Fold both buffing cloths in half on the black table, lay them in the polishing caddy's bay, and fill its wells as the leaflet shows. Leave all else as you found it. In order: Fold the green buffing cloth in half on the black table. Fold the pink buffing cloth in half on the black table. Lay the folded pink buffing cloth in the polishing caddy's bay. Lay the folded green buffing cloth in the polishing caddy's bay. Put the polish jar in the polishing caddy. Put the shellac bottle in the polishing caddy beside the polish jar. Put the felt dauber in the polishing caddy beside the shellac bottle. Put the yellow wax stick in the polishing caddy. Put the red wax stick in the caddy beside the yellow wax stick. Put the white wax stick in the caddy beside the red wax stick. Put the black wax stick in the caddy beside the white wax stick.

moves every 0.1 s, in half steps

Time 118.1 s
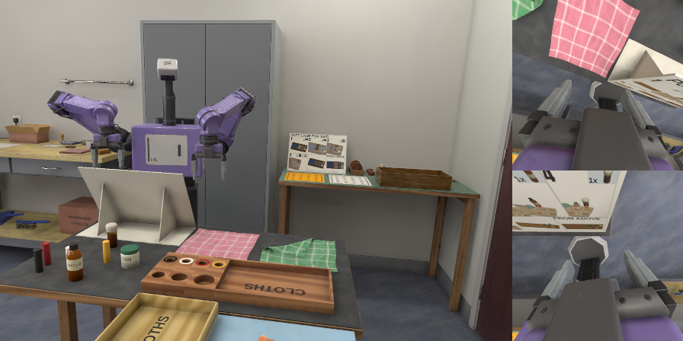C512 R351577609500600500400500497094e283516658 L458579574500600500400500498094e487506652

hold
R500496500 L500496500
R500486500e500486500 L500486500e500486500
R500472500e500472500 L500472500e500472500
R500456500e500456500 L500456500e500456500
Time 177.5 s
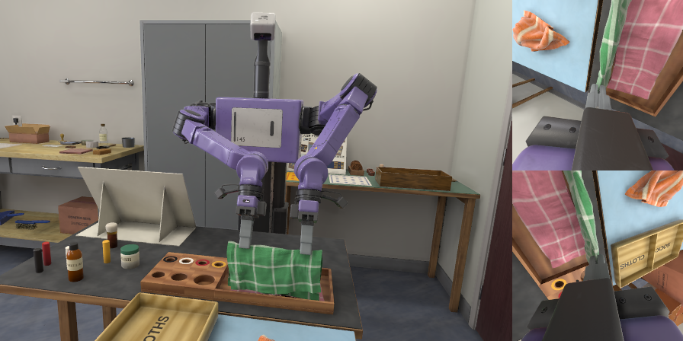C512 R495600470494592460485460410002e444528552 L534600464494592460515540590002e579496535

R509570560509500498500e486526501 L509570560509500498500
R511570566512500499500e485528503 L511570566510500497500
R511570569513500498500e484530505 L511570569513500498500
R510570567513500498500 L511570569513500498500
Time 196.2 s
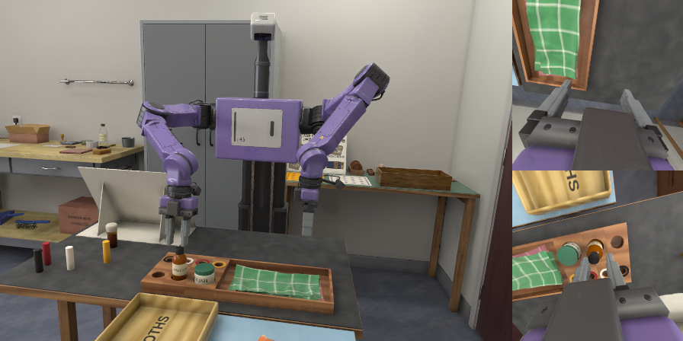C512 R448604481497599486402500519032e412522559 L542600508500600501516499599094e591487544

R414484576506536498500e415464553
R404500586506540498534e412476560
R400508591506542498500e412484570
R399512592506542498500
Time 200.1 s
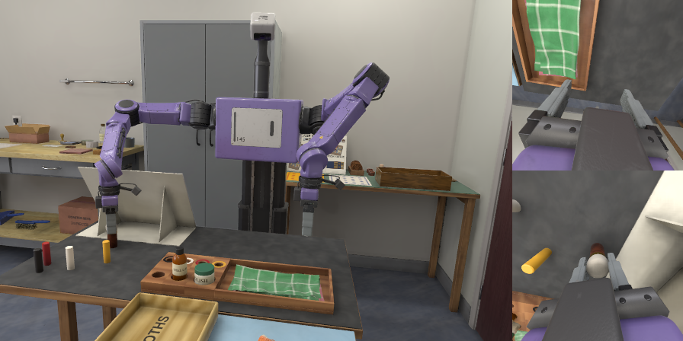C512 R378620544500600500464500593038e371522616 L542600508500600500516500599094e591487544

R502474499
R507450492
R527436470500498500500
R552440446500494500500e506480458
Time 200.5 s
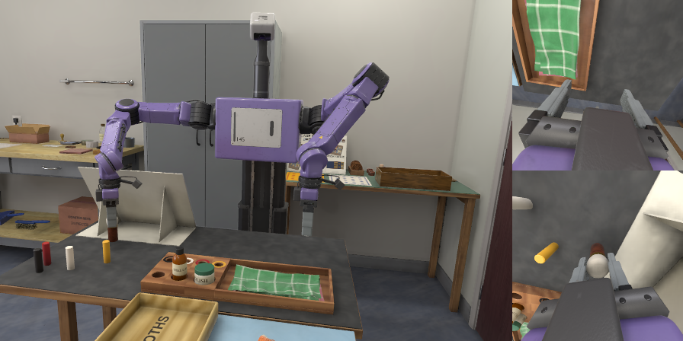C512 R380612541500600500464500593038e371521617 L542600508500600500516500599094e591487544

R574458421500490500500e515478419
R587478406500488500500e526476397
R593490400500488500500e536482384
R595494400499488498500
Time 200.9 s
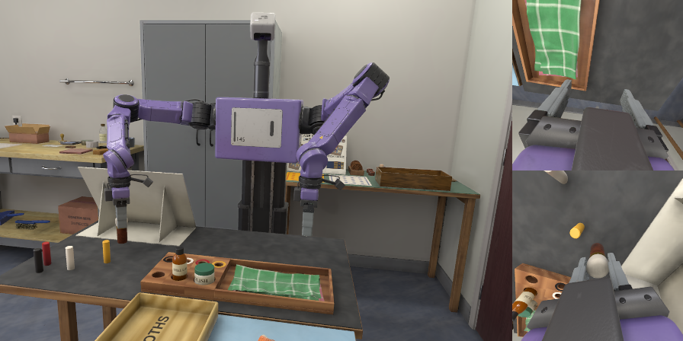C512 R395608525499600501458499591038e375517601 L542600508500600500516500599094e591487544

R595494400499488498500
R594494401499488498500
R594494401500486500500e570502396
R595494400498486501500e574510405
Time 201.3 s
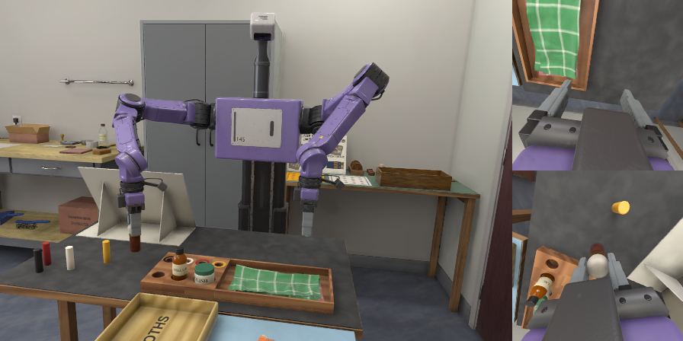C512 R409607510500600501452499588038e385516581 L542600508500600500516500599094e591487544

R595494400497488500500e581516411
R593494400497488500500e589524415
R588494403497488500500
R582496412498488501500
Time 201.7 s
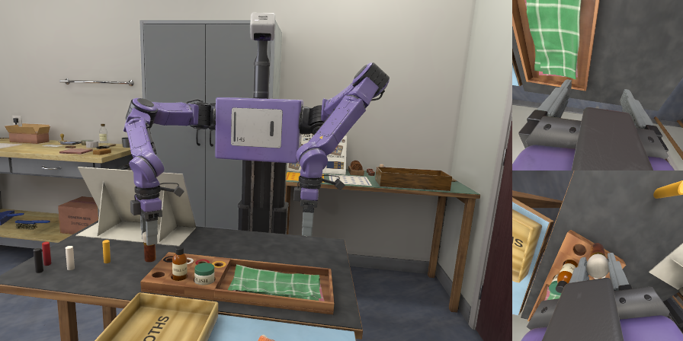C512 R428607490500600501444499583038e401520566 L542600508500600500516500599094e591487544

R565508433
R541520455499496498500
R518520477499498498500
hold
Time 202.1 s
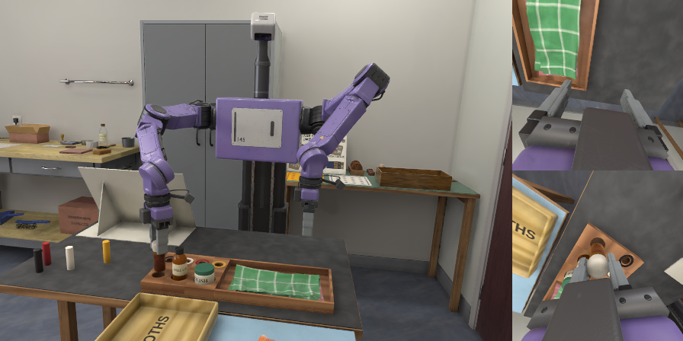C512 R435609483500600500442500581038e413525558 L542600508500600500516500599094e591487544

hold
hold
hold
hold
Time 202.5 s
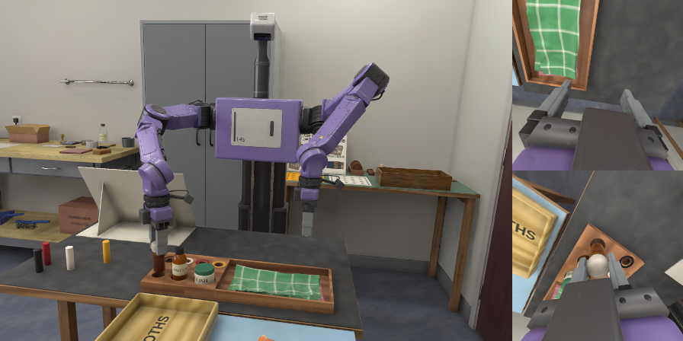C512 R435609483500600500442500581038e413525558 L542600508500600500516500599094e591487544

R497518500
R494536502498500501500
R494550502
R497546500
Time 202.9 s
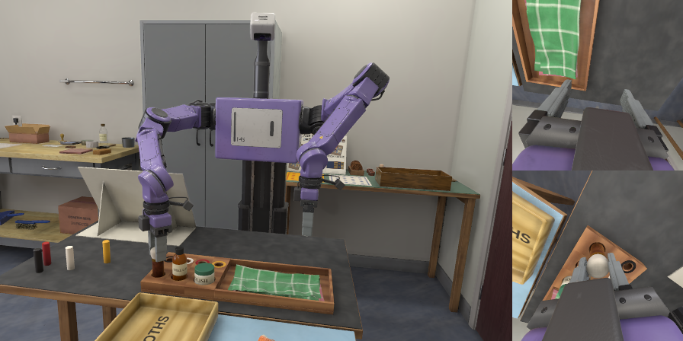C512 R434614483500600500442500581038e414527558 L542600508500600500516500599094e591487544

R500532500
hold
hold
hold
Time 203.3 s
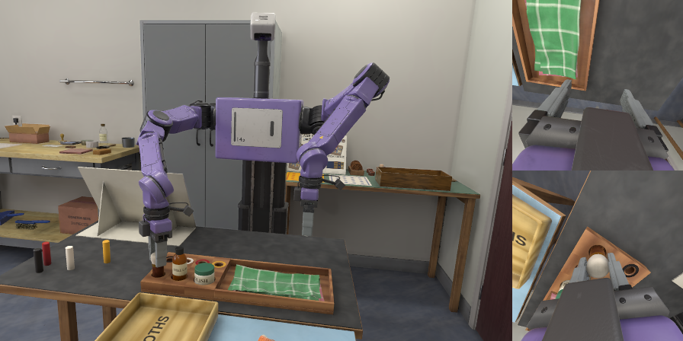C512 R434618483500600499442500581038e415530558 L542600508500600500516500599094e591487544

R500500500500500500511
R500494500
R498476501e488492504
R494454505500496500500
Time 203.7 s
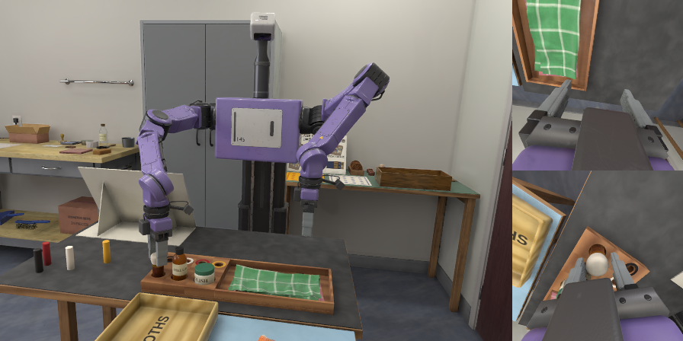C512 R434616483500600499442500581049e415529558 L542600508500600501516499599094e591487544

R473442517500488500500
R451444531500476500500
R427464546503468500500
R416488554503462500500e422486553
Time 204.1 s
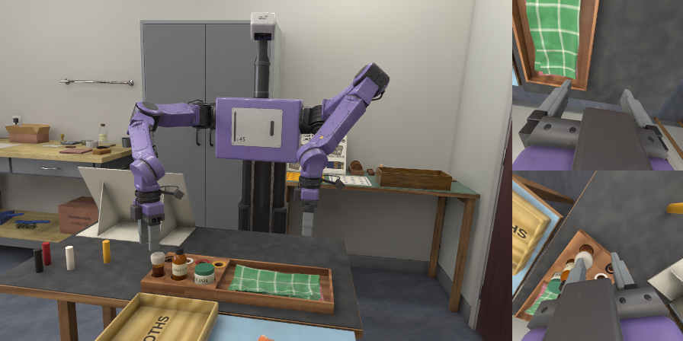C512 R425608488499600499431500572049e405522563 L542600508500600501516500599094e591487544

R409502559503458500500
R409508559500458500497
R407508559500458500500
R407508559500458500500e437504563
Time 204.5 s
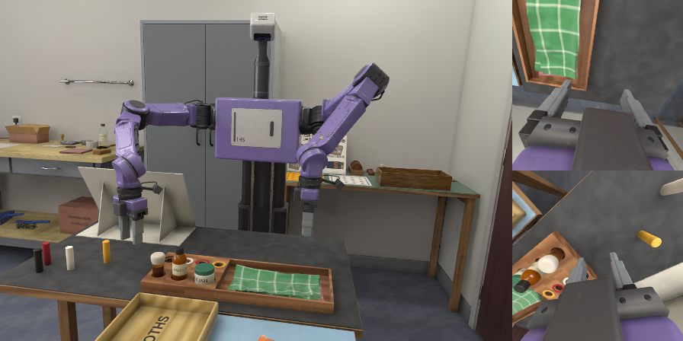C512 R409609499499600499415500552046e392522573 L542600508500600501516500599094e591487544

R408508560502458499500e443510564
R409508559503458500500e449512562
R413508557501460502500
R421506551501462502500
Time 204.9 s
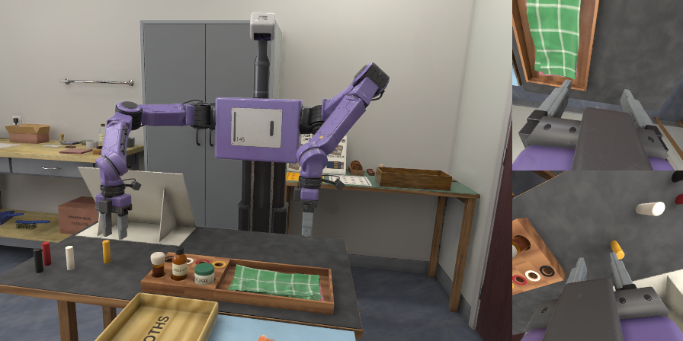C512 R393610509500600500404500529046e383523584 L542600508500600501516499599094e591487544

R435506540500470500500
R453504530500478500500
R473504517500488500500
R489502508
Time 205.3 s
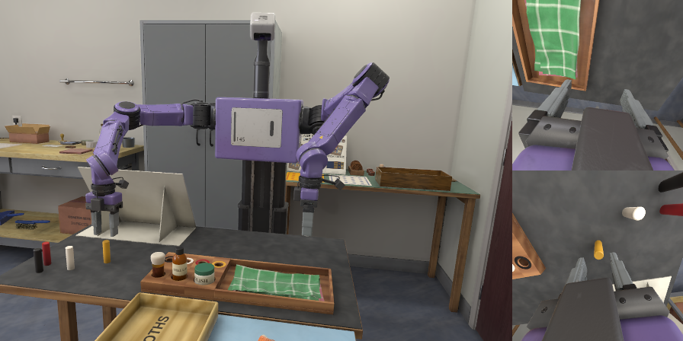C512 R385611514500600499401500516046e379523591 L542600508500600500516500599094e591487544

R497500502
hold
hold
R500516500
R498532501
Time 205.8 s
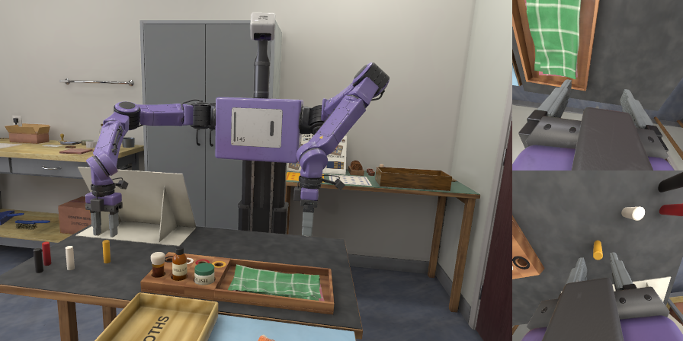C512 R385612514500600500401500516046e379524591 L542600508500600500516500599094e591487544

R497546502
R497546502
R498542501502500499500
R500534500
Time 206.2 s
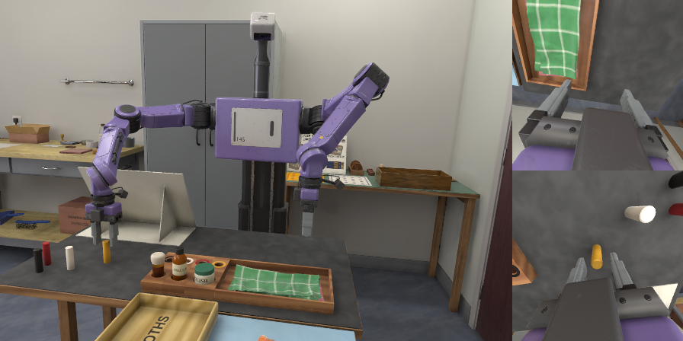C512 R385620514500600500401500517046e380526589 L542600508500600500516500599094e591487544

R500520500
R500510500
hold
hold
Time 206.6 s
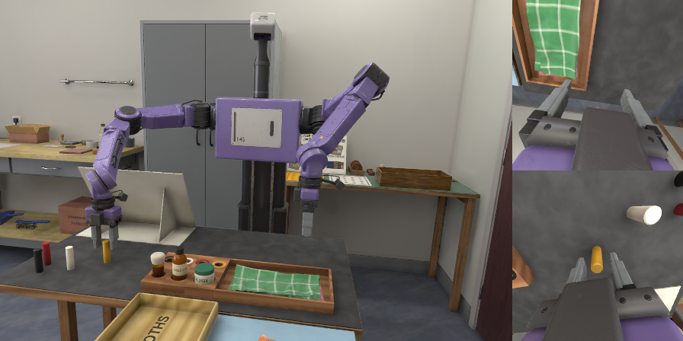C512 R385622514500600501401500517046e381528588 L542600508500600500516500599094e591487544

R500500500498500501460
R500500500498500501460
R500498500500500500462
hold
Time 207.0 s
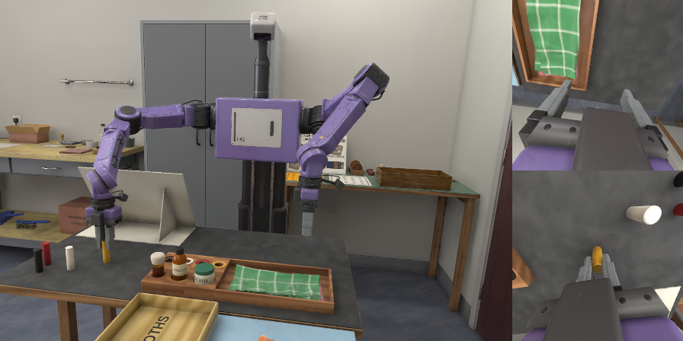C512 R385622514500600500401500517020e381527588 L542600508500600500516500599094e591487544

hold
hold
R503476500e494496509
R509452498e490486517
R535434494
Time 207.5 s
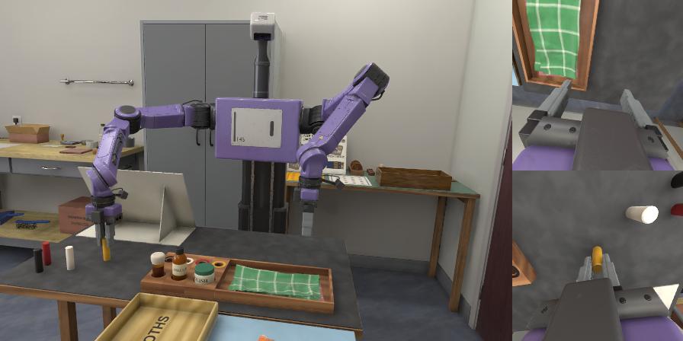C512 R385620514500600500401500516020e380527589 L542600508500600501516499599094e591487544

R567432490
R599446486
R619464482e520482466
R627478481e528486457
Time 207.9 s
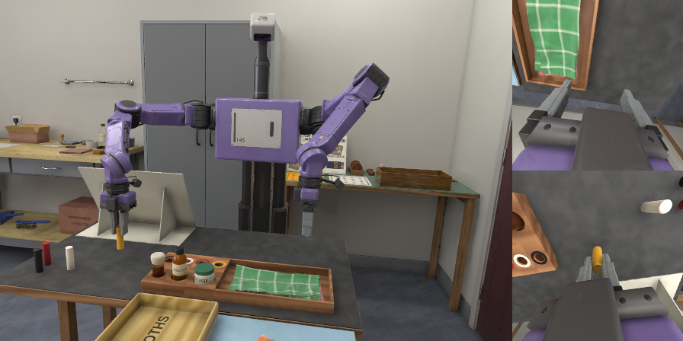C512 R397610512500600500401500517020e381522587 L542600508500600500516500599094e591487544

R632482480e533492451
R630486481
R630488481
R630492481
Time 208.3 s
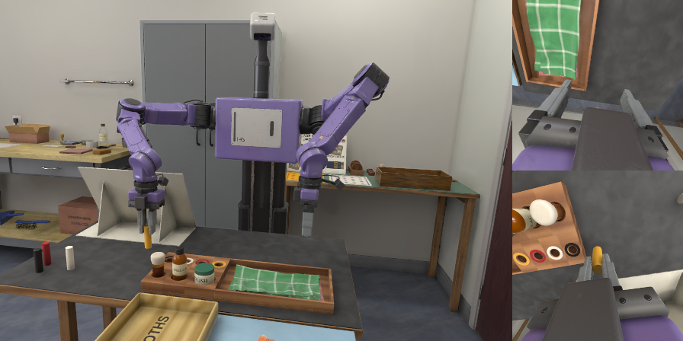C512 R423606508500600500401500517020e388520578 L542600508500600500516500599094e591487544

R632496480e563494437
R632500480e567504439
R632504480e572506442
R633508482e581510441
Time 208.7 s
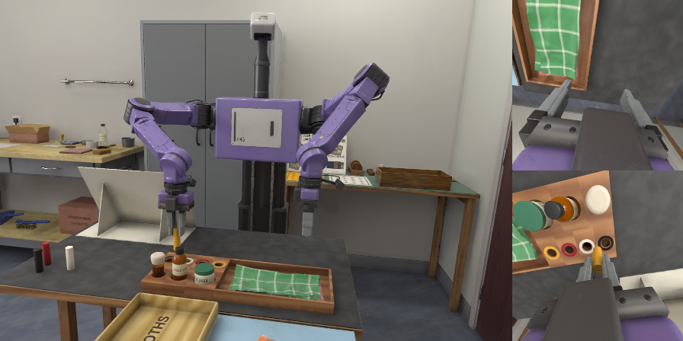C512 R443606505500600501401499517020e399519567 L542600508500600500516500599094e591487544

R630508481e586512444
R626508482e588514450
R614512483e584518458
R587520486
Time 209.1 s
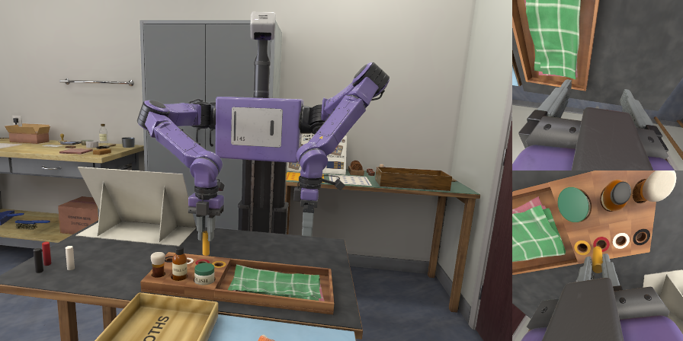C512 R465608502500600501401499517020e415522558 L542600508500600501516499599094e591487543

R556526491
R525524497
hold
hold
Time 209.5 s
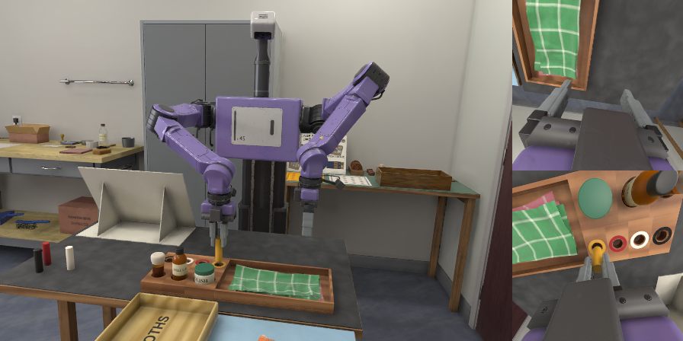C512 R475612500500600500401500517020e421524555 L542600508500600501516500599094e590486543

R500500500
hold
hold
R501518502
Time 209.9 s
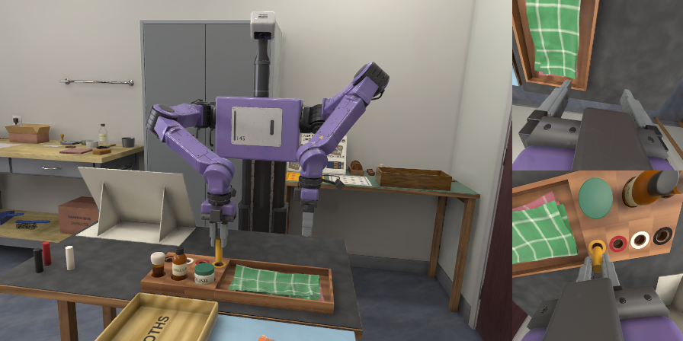C512 R475612500500600500401500517020e421524555 L542600508500600500516500599094e591486543

R501536502
R501548502
R500546500
R500530500498500501500
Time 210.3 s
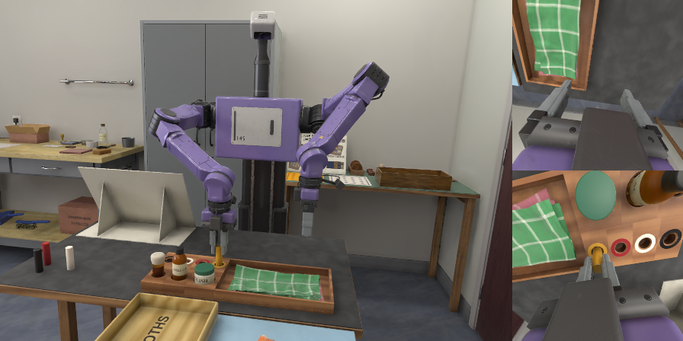C512 R475618500500600501401500516020e423528555 L542600508500600500516500599094e591486543

hold
hold
hold
hold
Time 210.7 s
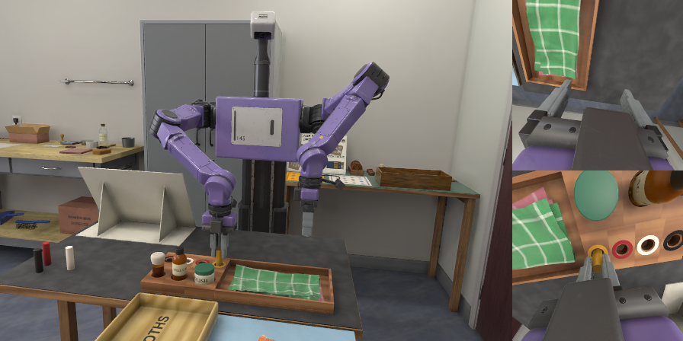C512 R475620500499600500401500516020e423528555 L542600508500600500516500599094e591486543

R500500500500500500510
R498494501
R497474500e488488504
R490450500e476476505 Le502504503
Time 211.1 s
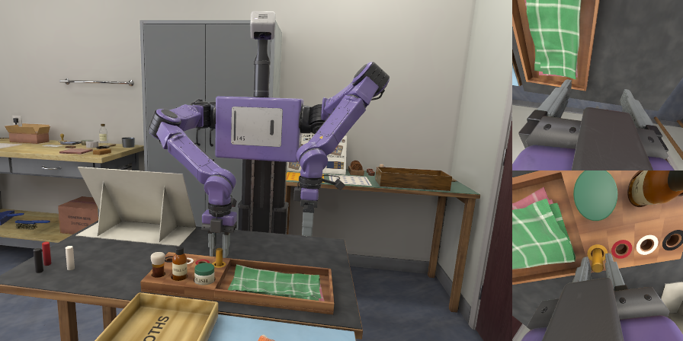C512 R475619500499600500401500516030e423528555 L542600508500600501516499599094e590486543

R460442502497500500500e454466512
R421448504496500501500e429466525
R388468506494500502500e412470540
R370486506494500502500e408482548
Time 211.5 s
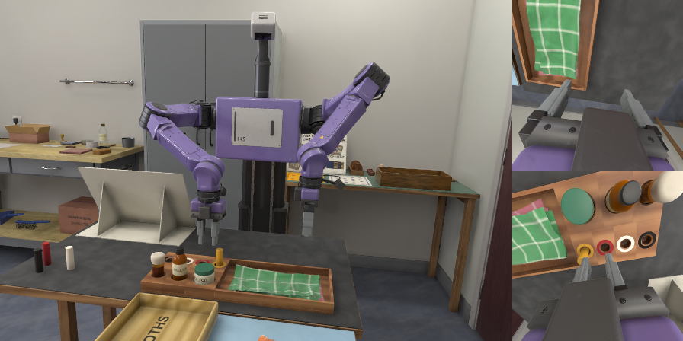C512 R464610501499600497401500516030e412522559 L542600508500600500516500599094e591487544

R364498508493500500500e410490554
R365500505493500500517e415494557
R364504508494500502500e422502560
R364502508494500502500e427504563
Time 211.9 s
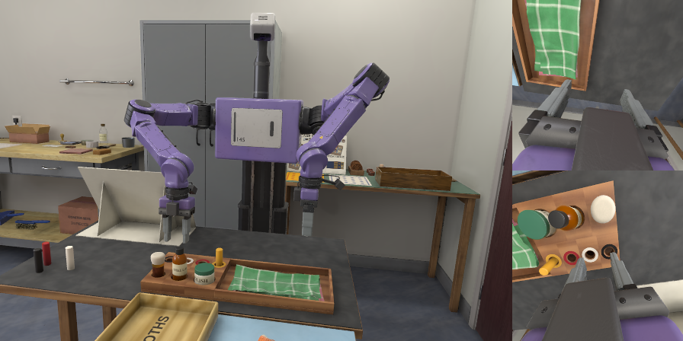C512 R441610502499600493401500516047e397521569 L542600508500600501516500599094e591487544

R364502508492500503500e435504563
R363502506491500502500e442502563
R363502506491500502500e448508561
R363500506491500502500e454510559
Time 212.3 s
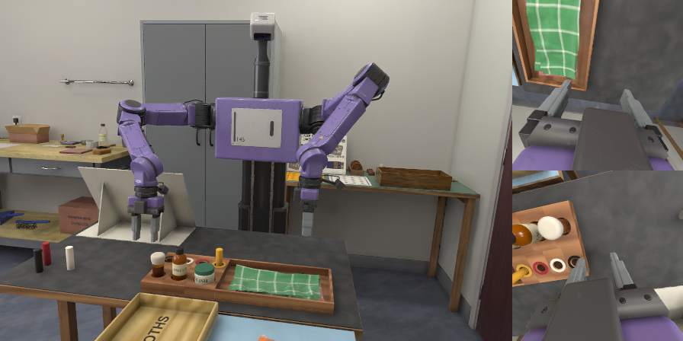C512 R420610503498599488401500516047e386522580 L542600508500600501516500599094e591487544

R365500505492500503500e460510557
R365500505492500503500
R363502506492500503500
R364502508493500500500
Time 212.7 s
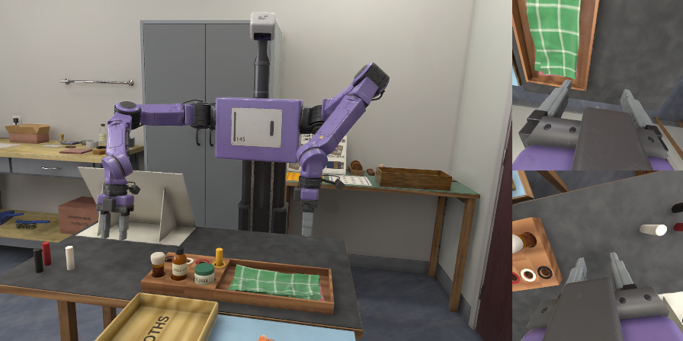C512 R393610504497598483401500516047e380523589 L542600508500600500516500599094e591487544

R364502508493500500500
R363500506491500502500e485516531
R363500506491500502500e490518520
R366500507492500503500e495520516
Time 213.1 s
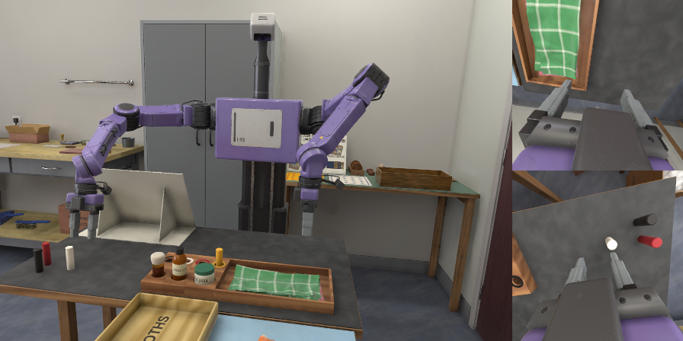C512 R369611506497598478401500516047e377526595 L542600508500600500516500599094e591487544

R370500506492500503500
R380502506492502503500
R401500504494502502500
R427500502494500502500
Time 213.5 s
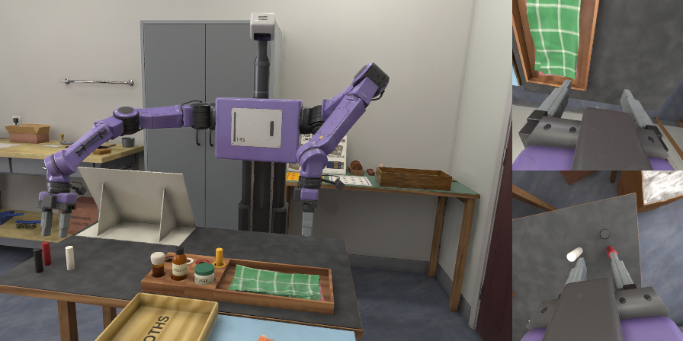C512 R347611507496597474401500516047e377529594 L542600508500600500516500599094e591487544

R458500501
R481500501
hold
hold
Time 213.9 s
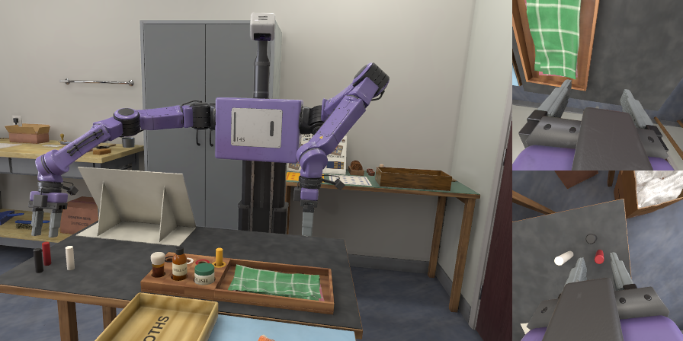C512 R342611507495596473401500516047e378530593 L542600508500600500516500599094e591487544

hold
R499516498
R497532500
R497544500500502500500
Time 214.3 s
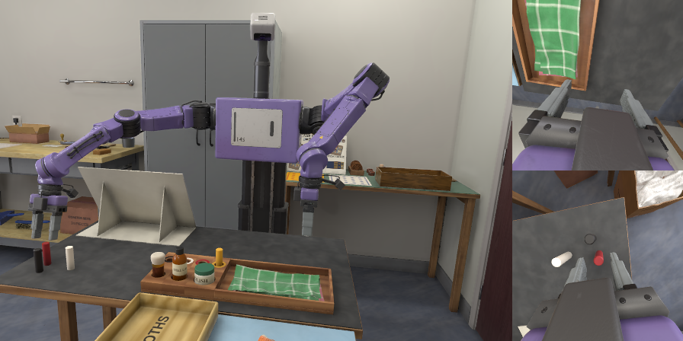C512 R342614507495596473401500516047e379531592 L542600508500600500516500599094e591487544

R497546500
R500542500
R500534500
R501522502
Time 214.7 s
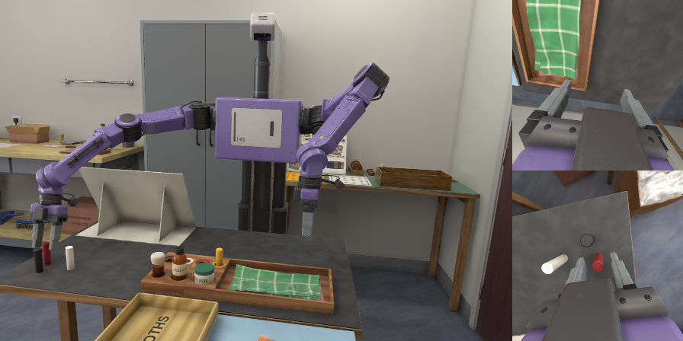C512 R341621507495596473401500517047e381535590 L542600508500600500516500599094e591487544

hold
hold
R500500500
R500500500500500500460
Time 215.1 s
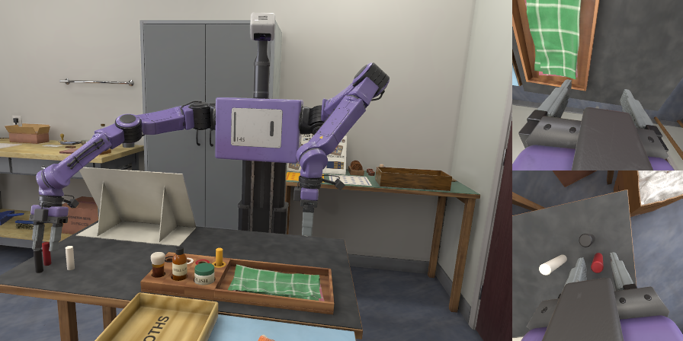C512 R341622507495596473401500517046e381535589 L542600508500600500516500599094e591487544

R500500500500500500460
R500500500500500500468
hold
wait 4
R503472500
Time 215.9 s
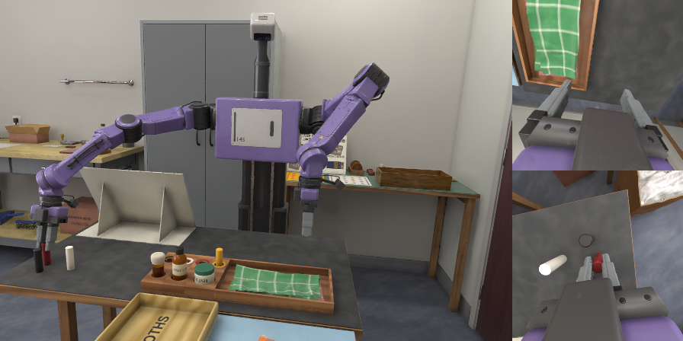C512 R341622507495596473401500517019e381535589 L542600508500600500516500599094e591487544

R511448502
R540434508e470458547
R577442517e467456559
R611460523e470464564
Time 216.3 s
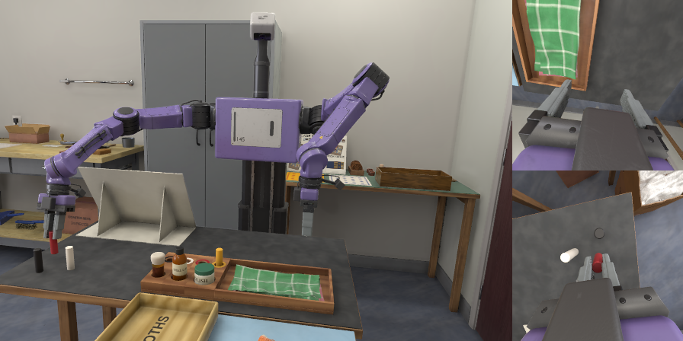C512 R349612508494596473401499517019e377529596 L542600508500600501516499599094e591487544

R629480524e479474555
R637492518
R640496511
R641498503
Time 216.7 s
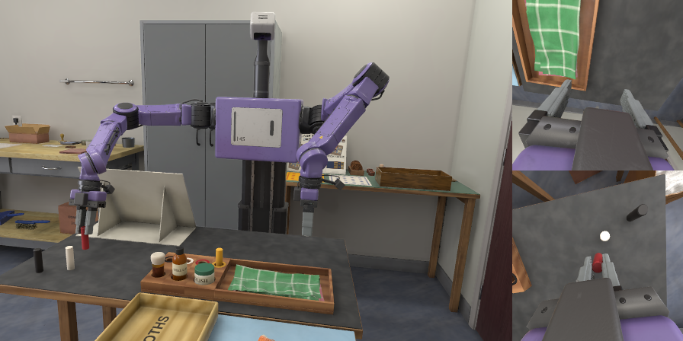C512 R370610511494596472401499517019e374525603 L542600508500600501516499599094e591487543

R642498497
R640496491e510494466
R639496487e516498454
R640498484e522498446
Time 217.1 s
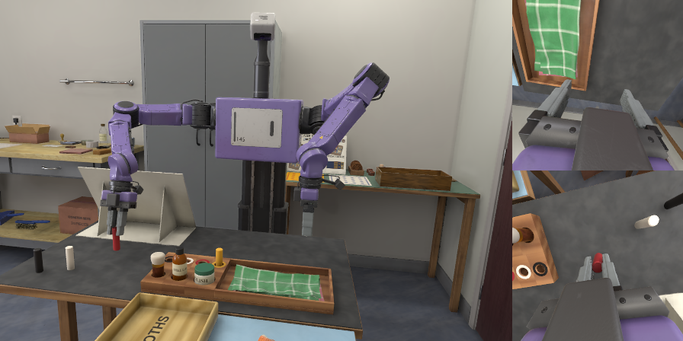C512 R397610509495596473401499517019e375523599 L542600508500600500516500599094e591487544

R639496482e528494437
R639496482e535494432
R639496482e543492426
R640496484e549494424
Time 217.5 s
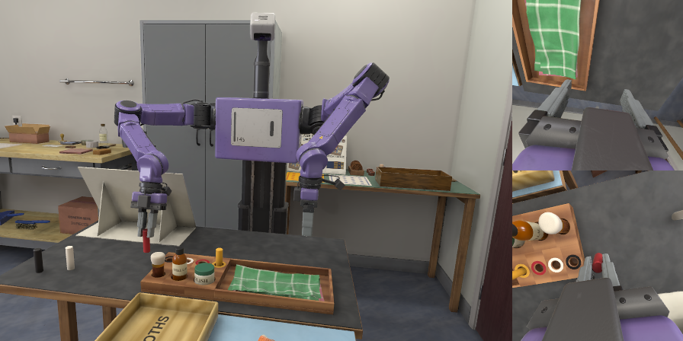C512 R422609506495596473401499517019e381522587 L542600508500600500516500599094e591487544

R639496482e554492425
R637496484e561500425
R637496484
R633496484
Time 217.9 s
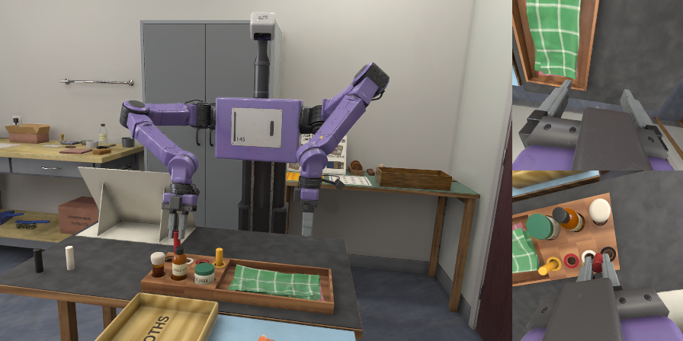C512 R446609503495596473401499517019e392522573 L542600508500600500516500599094e591487544

R624498486e577498436
R595510487e560510453
R562520494
R530520497
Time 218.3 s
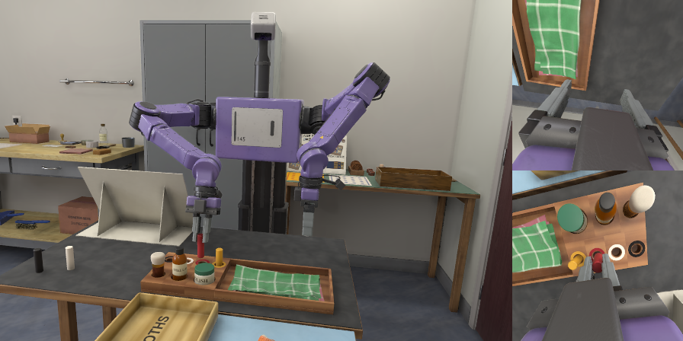C512 R462610501495596473401499517019e404522563 L542600508500600501516500599094e591487544

hold
hold
hold
R500500500
hold
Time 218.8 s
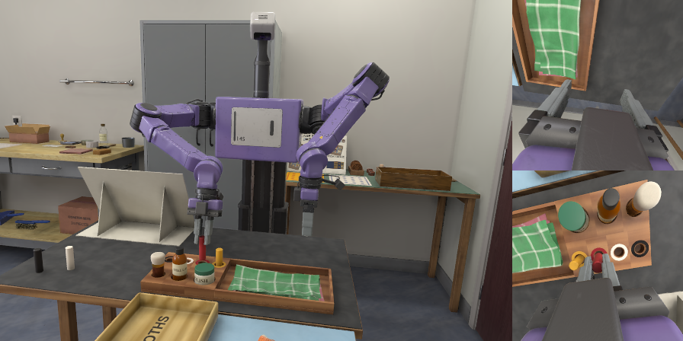C512 R462611501495596473401500517019e405523563 L542600508500600501516500599094e591487543

hold
R500518503
R501536504
R501548504
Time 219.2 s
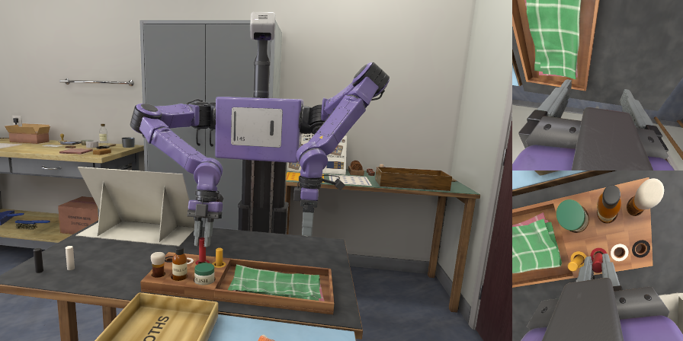C512 R463614502495596473401500517019e405525562 L542600508500600500516500599094e591487543

R501546502499498498500
R500532500
hold
hold
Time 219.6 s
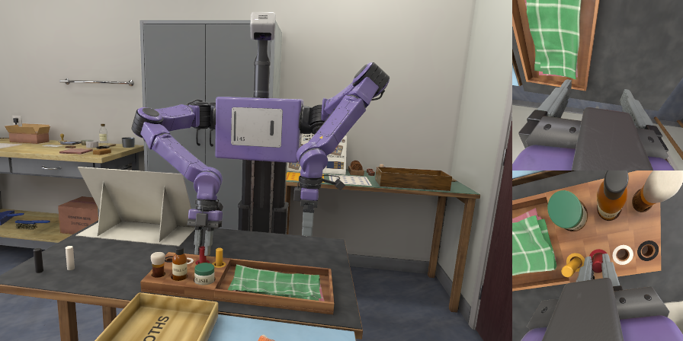C512 R463620502496596473401500516020e406527562 L542600508500600501516500599094e591487543

hold
hold
R500500500501500502510
R498494501
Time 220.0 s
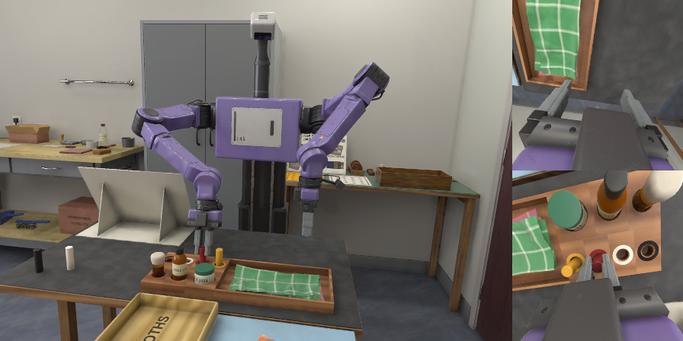C512 R463620502496596473401500516024e406528562 L542600508500600500516500599094e591487543

R497472500e491490504
R490450500e480476510
R457442499502500499500e459472525
R418450500504500499500e442476540
